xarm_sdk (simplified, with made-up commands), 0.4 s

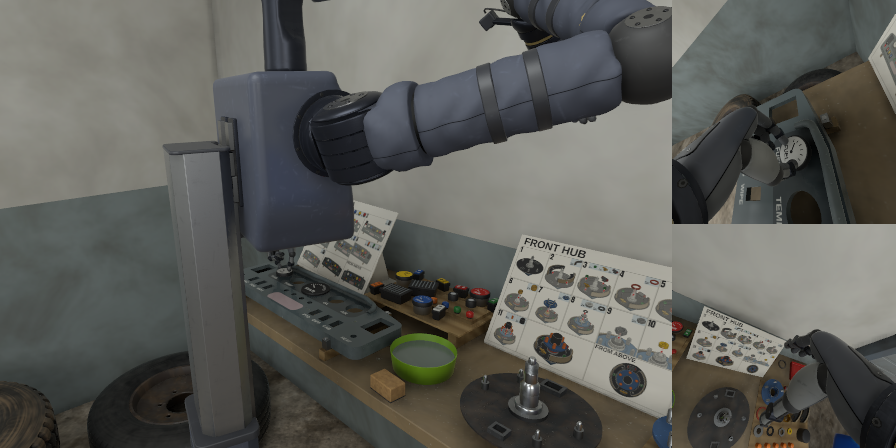R 490 -166 1439, 0 0 -100, 100 0 0, 96, tips 15 -12 123, 21 106 124, 4 106 125, -13 107 122, -28 104 102. L 220 639 940, 0 0 -100, 54 -84 0, 15, tips 15 -25 124, 16 -66 125, 6 -44 74, -10 -40 66, -21 -39 59. Base. Camera -215 -794 1492, 39 88 -27, 91 -41 -3
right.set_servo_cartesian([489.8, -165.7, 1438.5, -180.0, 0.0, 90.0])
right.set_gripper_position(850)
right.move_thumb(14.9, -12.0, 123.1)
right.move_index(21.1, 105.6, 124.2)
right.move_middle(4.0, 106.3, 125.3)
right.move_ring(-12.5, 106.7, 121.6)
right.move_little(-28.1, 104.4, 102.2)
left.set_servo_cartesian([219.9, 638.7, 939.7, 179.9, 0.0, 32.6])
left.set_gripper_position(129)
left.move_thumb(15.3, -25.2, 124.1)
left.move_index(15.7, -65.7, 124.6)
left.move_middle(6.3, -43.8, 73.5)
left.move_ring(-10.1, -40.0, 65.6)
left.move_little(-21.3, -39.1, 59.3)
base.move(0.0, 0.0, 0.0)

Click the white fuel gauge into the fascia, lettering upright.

right.set_servo_cartesian([488.0, -170.4, 1437.6, -180.0, -0.2, 90.0])
left.set_servo_cartesian([220.1, 638.3, 924.1, 179.9, 0.0, 32.6])
left.set_gripper_position(164)
left.move_thumb(14.7, -23.2, 124.5)
left.move_index(14.7, -70.7, 125.2)
left.move_middle(6.3, -43.8, 75.0)
left.move_ring(-10.1, -40.0, 66.6)
left.move_little(-21.4, -39.1, 60.3)
